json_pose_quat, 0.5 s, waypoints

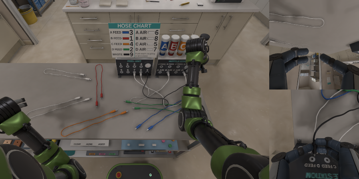R 654 -351 963, 7 3 -100, -21 98 1, 5, tips 0 -11 126, 12 11 130, -12 12 130. L 412 582 1009, 62 32 -72, -41 91 5, 27, tips 0 22 129, 12 -21 131, -12 -21 131. Base. Head 0 54. Camera 106 0 1566, 58 0 -82, 0 -100 0
{"right": {"position": [0.654, -0.351, 0.963], "rotation": [0.035, -0.104, 0.994, 0.009], "gripper": 0.005, "thumb": [0.000, -0.011, 0.126], "index": [0.012, 0.011, 0.130], "middle": [-0.012, 0.012, 0.130]}, "left": {"position": [0.412, 0.582, 1.009], "rotation": [0.361, -0.183, 0.909, 0.102], "gripper": 0.027, "thumb": [0.000, 0.022, 0.129], "index": [0.012, -0.021, 0.131], "middle": [-0.012, -0.021, 0.131]}, "base": [0.000, 0.000, 0.000], "head": [-0.002, 0.950]}

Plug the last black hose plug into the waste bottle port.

{"right": {"position": [0.688, -0.406, 0.888], "rotation": [0.036, -0.044, 0.998, 0.001], "gripper": 0.000, "thumb": [0.000, 0.005, 0.115], "index": [0.012, -0.003, 0.122], "middle": [-0.012, -0.002, 0.122]}, "left": {"thumb": [0.000, 0.023, 0.130], "index": [0.012, -0.022, 0.130], "middle": [-0.012, -0.022, 0.130]}, "head": [0.001, 0.950]}
